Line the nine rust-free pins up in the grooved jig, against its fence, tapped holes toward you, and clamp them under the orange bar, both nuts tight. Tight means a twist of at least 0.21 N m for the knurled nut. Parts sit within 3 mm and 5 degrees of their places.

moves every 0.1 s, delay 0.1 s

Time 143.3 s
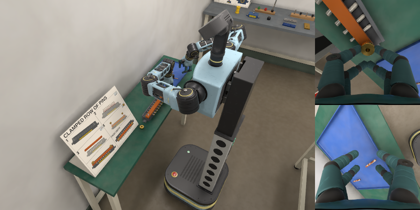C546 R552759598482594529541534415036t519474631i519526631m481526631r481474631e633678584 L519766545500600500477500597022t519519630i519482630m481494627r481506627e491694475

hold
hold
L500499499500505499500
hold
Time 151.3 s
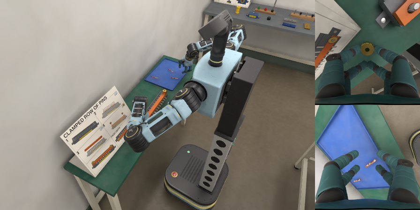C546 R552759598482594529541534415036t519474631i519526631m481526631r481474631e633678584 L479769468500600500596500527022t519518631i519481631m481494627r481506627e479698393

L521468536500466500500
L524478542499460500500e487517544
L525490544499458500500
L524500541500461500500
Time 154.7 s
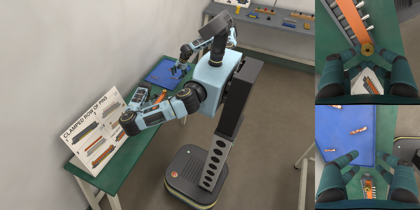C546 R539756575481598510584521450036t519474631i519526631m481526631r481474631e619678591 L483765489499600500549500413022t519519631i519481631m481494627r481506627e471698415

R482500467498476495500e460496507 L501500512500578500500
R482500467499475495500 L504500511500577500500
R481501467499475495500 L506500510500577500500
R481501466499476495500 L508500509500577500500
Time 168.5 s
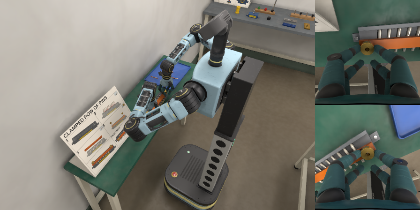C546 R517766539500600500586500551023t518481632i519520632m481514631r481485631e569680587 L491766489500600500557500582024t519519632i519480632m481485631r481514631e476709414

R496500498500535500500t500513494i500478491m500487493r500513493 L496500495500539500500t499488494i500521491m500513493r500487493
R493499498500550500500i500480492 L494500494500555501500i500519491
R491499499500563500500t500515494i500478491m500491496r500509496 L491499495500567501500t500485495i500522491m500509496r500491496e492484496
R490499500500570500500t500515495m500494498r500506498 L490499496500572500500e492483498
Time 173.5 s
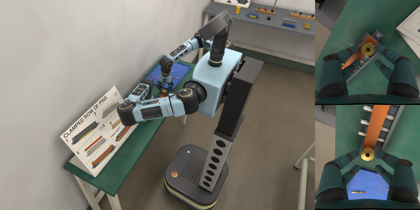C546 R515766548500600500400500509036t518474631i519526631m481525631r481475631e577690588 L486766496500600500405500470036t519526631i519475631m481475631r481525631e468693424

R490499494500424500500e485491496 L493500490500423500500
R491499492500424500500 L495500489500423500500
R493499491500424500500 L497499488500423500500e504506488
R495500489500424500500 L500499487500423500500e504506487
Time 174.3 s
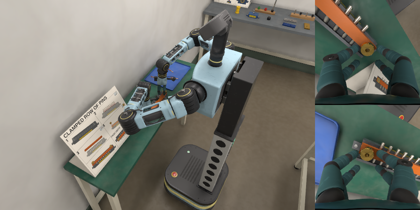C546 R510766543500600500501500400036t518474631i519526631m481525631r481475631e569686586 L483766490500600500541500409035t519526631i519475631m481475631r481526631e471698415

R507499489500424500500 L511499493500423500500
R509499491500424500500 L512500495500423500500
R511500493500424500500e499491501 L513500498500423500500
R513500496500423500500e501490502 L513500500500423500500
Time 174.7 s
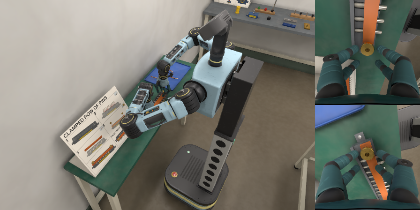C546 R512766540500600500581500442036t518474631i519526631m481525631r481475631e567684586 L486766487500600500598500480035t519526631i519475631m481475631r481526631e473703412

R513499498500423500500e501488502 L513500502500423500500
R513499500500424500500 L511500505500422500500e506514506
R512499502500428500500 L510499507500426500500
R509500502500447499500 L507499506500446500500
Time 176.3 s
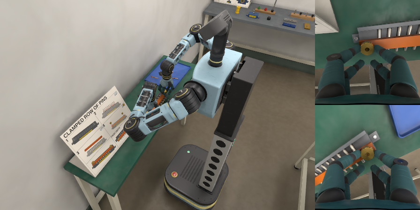C546 R517766539500600500589500545023t518480631i519519631m481513629r481488629e568680587 L491766489500600499562500578022t519519631i519480632m481488630r481513630e476709414

R492500498500557500500 L493499494501557500500
R490499499500569500500t500515495i500480492m500491496r500509496 L491499495501570500500t500485495i500523491m500509496r500491496e492482495
R489499501500575500500 L489499496500576500500r500493497
R489499504500577501500m500494498r500506498e497508497 L488499499500578500500
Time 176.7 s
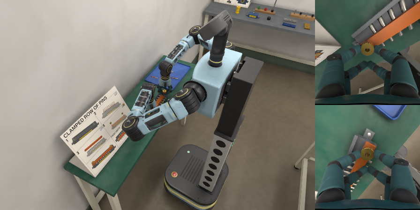C546 R514766539500600500598499480021t518481631i519519631m481506626r481494626e567683586 L488766487500600500597500522021t519518631i519481631m481494626r481506627e474705412

R490499506501577501500e498506498 L488499501500579500500
R492499508501578500500e500506499 L489499504500579500500
R494499510500578500500e502506500 L490499506501579500500
R497499511500578500500 L492499509500579500500
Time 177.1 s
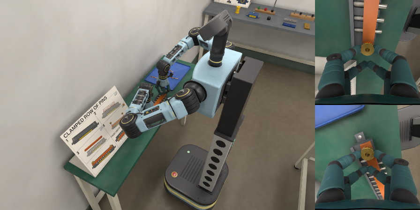C546 R511766541500600500559500419021t518481631i519519631m481506627r481494627e567684585 L485766487500600500586500450021t519518631i519481631m481494627r481506627e472701413

R499499512500578500500 L494499510501579500500
R502499512501578500500 L497499512500579500500
R504499511501578500500 L499499513500579500500e494490515
R507499510501578500500 L502499513500579500500e494490517
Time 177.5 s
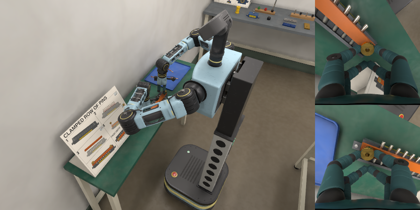C546 R510766545500600500468500405021t518481631i519519631m481506627r481494627e570687586 L482766491500600500508500400021t519519631i519481631m481494627r481506627e470697417

R509499509500578501500e512505504 L505499512500579500500e495490516
R511499507500578501500e513504505 L508499511500579500500e496491515
R512499505500578500500e513505504 L509499509500579500500e496492514
R513499503500578500500e512507503 L511499507500579500500e497492513
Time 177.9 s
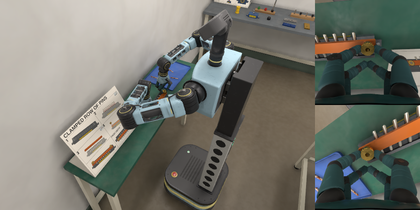C546 R512766548500600500412500452021t518481631i519519631m481506627r481494627e573689588 L483766495500600500437500422021t519519631i519481631m481494627r481506627e469695421

R514499500500578500500e512508503 L513499505500579500500e497492511
R513499497500578500500e511508502 L514499502500579500500e497491510
R513499495500578500500e509509501 L514499500500579500500e498491508
R511499493500578500500e507510500 L513499497500579500500e498490505
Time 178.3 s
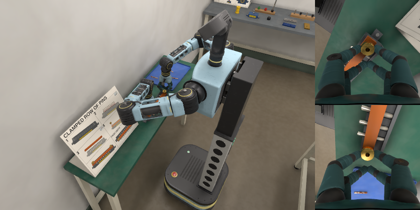C546 R516766548500600500406500534021t518482631i519519631m481506627r481494627e578691589 L487766496500600500400500497021t519519631i519481631m481494627r481506627e468692424

R510499490500578500500e505510499 L513499494500579500500e498490503
R507500489500578500500 L511499492500579500500e498490501
R505499488500574500500 L509499491500575500500e498490499
R503499491500554500500 L506499492500555500500
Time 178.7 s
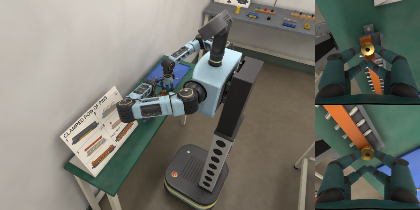C546 R519766545500600500464500593021t518482631i519519631m481506627r481494627e580694588 L491766495500600500432500574021t519519631i519481631m481494627r481506627e467689425

R502499494500532500500
hold
hold
Ri499479491
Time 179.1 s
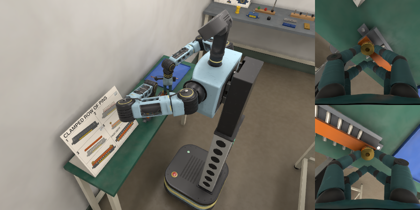C546 R520766543500600500500500600021t518482631i519519631m481506627r481494627e580696588 L491766493500600500464500593021t519519631i519481632m481494627r481506627e467687425

hold
Rt501510497i499484494m500495498r500505498 Lt500489496i500517494m500505498r500495498
R501499500500498500500t500503499i500494498m500498499r500502499 L501499500500499500500t500496499i500506498m500502499r500498499
R501499501500494500500t500499500i500501500m500501500r500499500 L500499500500495500500t500501500i500499500m500499500r500501500
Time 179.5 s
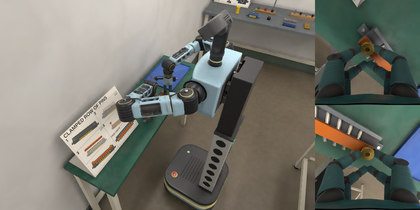C546 R520766543500600500501500600022t518481631i519519631m481506627r481494627e580696588 L491766493500600500464500593022t519519631i519481632m481494627r481506627e467687425

R500499504500476500500t500497500i500503500m500503500r500497500 L499499502500478500500t500503500i500497500m500497500r500503500
R499500507500455500500t500495500i500505500m500505500r500495500 L497499505500458500500t500505500i500495500m500495500r500505500
R497500509500439500500t500493500i500507500m500513503r500487503 L495500506500443500500t500508499i500493499m500487502r500513502
R495500509500431500500t500495500i500505500m500514503r500486503e496489502 L493500506500436500500i500496499m500486503r500514503
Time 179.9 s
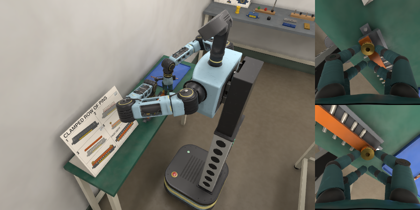C546 R519766545500600500472500596030t518477631i519523631m481510627r481490627e580695588 L491766494500600500441500581030t519523631i519477632m481490627r481510627e467688425

R493500508500428500500t500498500i500502500m500513503r500487503e494490501 L492500505500433500500t500502500m500488503r500513503
R491499506500427500500i500499500e492488501 L491499504500432500500m500492502
R491499505500427500500t500501500m500505501r500495501 L490500501500432500500r500505501
R490499503500427500500 L490500499500432500500t500499500m500497501e502507496
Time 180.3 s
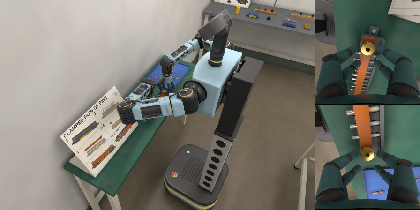C546 R517766548500600500413500549036t518474631i519526631m481523630r481477630e579692588 L488766496500600500402500521036t519527631i519474631m481477630r481523630e468691425

R489499501500427500500 L490500497500432500500e502506495
R489499498500426500500 L490499496500432500500e502505493
R490499495500426500500 L491499494500432500500e502506491
R491499494500426500500 L493500492500432500500e503507490
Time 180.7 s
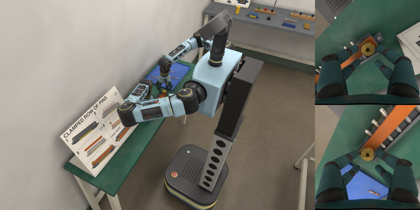C546 R513766548500600500404500471035t518474631i519526631m481525631r481475631e575690588 L485766496500600500414500449036t519526631i519474631m481475631r481525631e468693423

R492499492500427500500 L495499491500432500500e503507489
R494499491500427500500 L496500490500432500500e503506489
R496500489500427500500 L498499489500432500500
R498499489500430500500 L499500489500435500500
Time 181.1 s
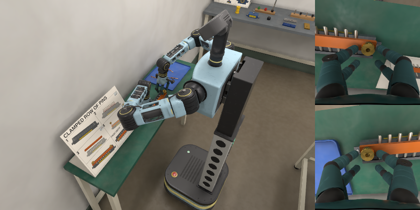C546 R511766546500600500454500411035t518474631i519525631m481525631r481475631e571688587 L483766493500600500471500404036t519526631i519474631m481475631r481525631e469695420

R499500492500449500500 L500499492500452500500
R500499495500470500500 L501500495
hold
hold
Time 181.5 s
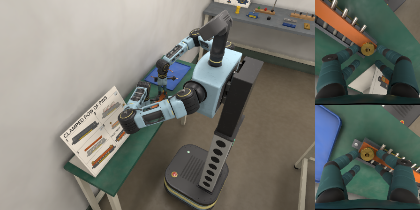C546 R510766543500600500506500400035t518474631i519525631m481525631r481475631e569687586 L482766491500600500520500402036t519526631i519474631m481475631r481525631e470697416

hold
hold
R501500499500501500500t500506500i500494500m500495500r500505500 Lt500494500i500505500m500505500r500495500
Rt500512500i500487500m500489500r500511500 L501499500500501500500t500488500i500512500m500511500r500489500
R501500500500502500500t500512500m500489500r500511500 L501499500500502501500t500488500m500512500
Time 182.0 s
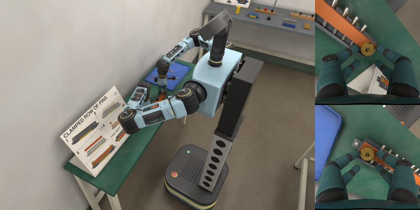C546 R510766543500600500507500400030t518477631i519523631m481523631r481477631e569687586 L482766491500600500522500402031t519523631i519476631m481477631r481523631e470697416

R501499501500506500500t500503500i500492500m500489500r500511500 L500499501500504501500i500512500m500511500r500489500
R501500503500519500500t500512495i500481492m500486494r500514494 L500500502500514500500t500488495i500517493m500514494r500486494
R501500505500534500500t500524488i500464479m500472483r500528483e502500501 L500500504500525500500t500477487i500534480m500528482r500472483
R502500507500546500500t500533480i500455465m500465471r500535471 L501500506500535500500t500468480i500545467m500536471r500465472
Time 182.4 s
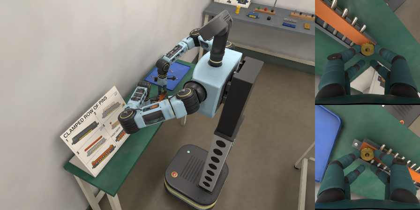C546 R510766544500600500496500400022t518481632i519519632m481509629r481492629e569687586 L482766491500600500513500401022t519519632i519481632m481492629r481508628e470697417

R503500508500551500500i500456467m500471477r500528477 L502500507500542500500i500544468m500529476r500471477
R505499507500553500500t501534481i500453465m500470477r500530477 L503499507500546500500t500467482i500545468m500530477r500470477
R505499506500554500500t501533482 L503499507500547500500i500545467
R506499506501554500500 L504499507500548500500
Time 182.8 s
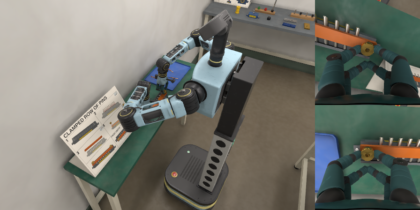C546 R511767546500600500451500413020t518482630i519518632m481505626r481495626e571688587 L482767493500600500475500403020t519518630i519482631m481495626r481505626e470696419

R507499505501554500500e508503503 L505499507500548500500e497493511
R508499504501554500500e508503503 L506499506500548500500e497492511
R508499503500552500500e507503502 L507499505500545500500
R507499501500538500500 L505499504500533500500
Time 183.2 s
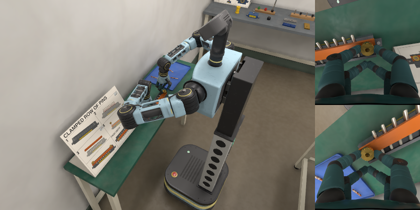C546 R513767548500600500408500461020t519482630i519518632m481505626r481495626e575689588 L484767495500600500426500433020t519518630i519482631m481495626r481505626e469694422

R504499500500522500500 L504499502
hold
hold
hold
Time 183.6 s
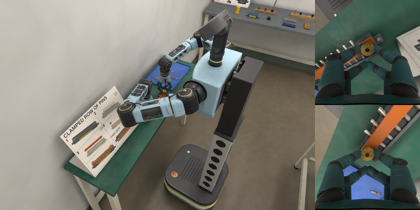C546 R514767548500600500401500486020t519482630i519518632m481505626r481495626e576690588 L485767496501600500413500451020t519518630i519482631m481495626r481505626e468694423

hold
R501499500500501500500 L502499500500501501500
R502499500500507500500 L502499501500507501500
R503499500500514500500 L503499501500514500500
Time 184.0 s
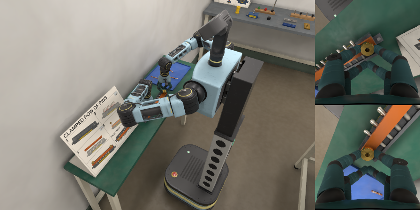C546 R514767548500600500401500488020t519482630i519518632m481505626r481495626e576690588 L485767496500600500411500454020t519518630i519482631m481495626r481505626e468693423

R504499500500520500500 L504499501500519500500
R504499499500523500500 L505499501500522500500
R504499499500524500500 L505499501500523500500
R505499499500524500500 L505499501500523500500
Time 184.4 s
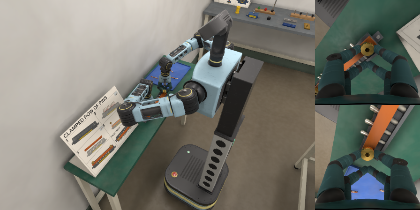C546 R515767548500600500400500508020t519482630i519518632m481505626r481495626e577690588 L485767496500600500404500471020t519518630i519482631m481495626r481505626e468693424

R505499499500524500500 L505499501500523500500
R504499499500523500500 L505499500500523500500
R504499498500523500500 L505499500500524500500
R504499498500524500500e501501500 L505499500500524500500
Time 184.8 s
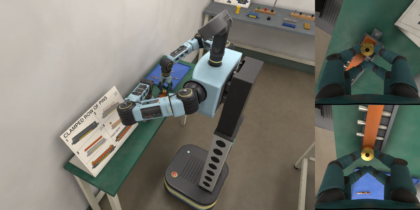C546 R516767548500600500405500533020t519482630i519518632m481505626r481495626e578692588 L487767496500600500400500497020t519518630i519481631m481495626r481505626e468693424

R504499498500524500500e501501500 L505499500500524500500t499473487i501540474m500524483r500476484
R504499498500524500500e501501500 L505499499500523500500i501539475m500523484r500477484
R504499497500524500500e501501500 L505499499500523500500t499471485i501543471m500527480r500474481
R504499497500524500500 L505499499500523500500t499468482i501545466m500530476r500470476
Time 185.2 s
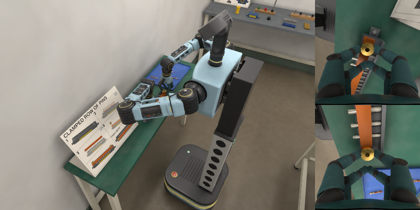C546 R517767547500600501419500559020t519482630i519518632m481505626r481495626e579692589 L488767496501600500403501525020t519518630i519481631m481495626r481505626e468692425

R504499497500524500500 L505499499500524500500i501545466
R503499497499523500500 L505499498501524501500i501545466
R503499497499523500500 L505499498501524501500t500468483i501545467r500470477
R503499497500524500500 L505499498500524500500i501545467
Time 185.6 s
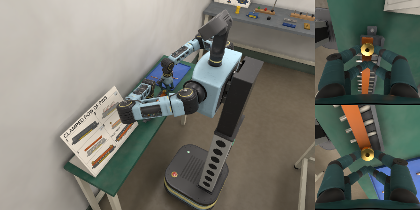C546 R518767547500600500434500575020t518482630i519518632m481505626r481495626e579693588 L489767496500600500411500547020t518518630i519482631m481495626r481505626e468691425

R503499497500524500500i501453464 L505499498500524500500
R503499496500523500500 L504499498500523500500i501545466e498493501
R502499497500519500500 L504499498500519500500
R502499498500515500500 L503499498500514500500
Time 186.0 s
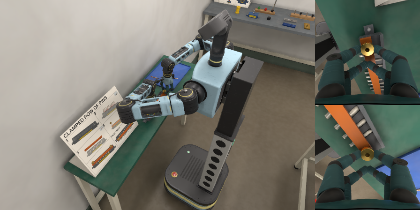C546 R519767546500600500455500589020t518482630i519518632m481505626r481495626e580694588 L490767495500600500426500567020t519518630i519482631m481495626r481505626e468690425

R501499500500498500500 L501499500500498500500
hold
hold
hold
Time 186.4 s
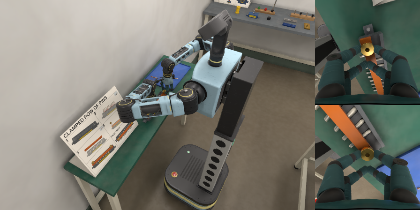C546 R519767546500600500456500590020t518482630i519518632m481505626r481495626e580695588 L490767495501600500427501568020t519518630i519482631m481495626r481505626e467689425

hold
hold
L502499499500505500500
L502499499500510500500
L503499498500514501500
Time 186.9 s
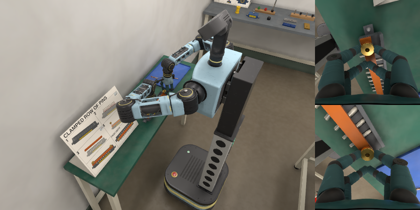C546 R519767546500600500455500589020t519482630i519518632m481505626r481495626e580695588 L490767495501600500428501569020t519518630i519482631m481495626r481505626e467689425

L503500498500516501500
L503500498500516500500
L503499498500516500500i501546466
L501499500500498500500i501546466
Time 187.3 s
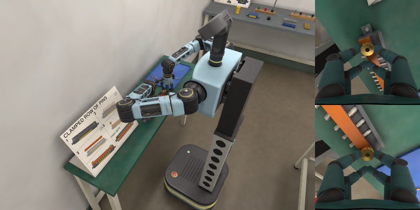C546 R519767546500600500455500589020t519482630i519518632m481505626r481495626e580695588 L491767494500600500440500580020t519518630i519481631m481495626r481505626e467689425

Li501546466
Li501546466
Li501546465
Li501546465
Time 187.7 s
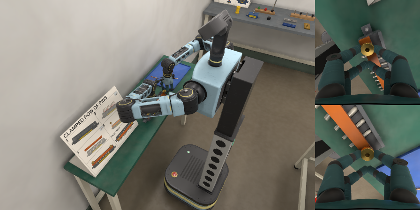C546 R519767546500600500455500589020t519482630i519518632m481505626r481495626e580695588 L491767495501600500437501578020t519518630i519482631m481495626r481505626e467689425

Li501546465
R501499499500504500500 Li501546465
R502499498500509500500 Li501546465
R502499498500514500500i501453463 Li501546465
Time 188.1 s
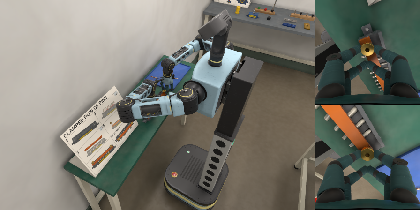C546 R519767546500600500457500590020t519482630i519518632m481505626r481495626e580695588 L490767495501600500437501577020t519518630i519482631m481495626r481505626e467689425

R502500497500516500500 Li501546465
R502500497500517500500 Li501546465
R502499497500516500500 Li501546465
R502499498500514500500t500532483i501453463 Li501546465
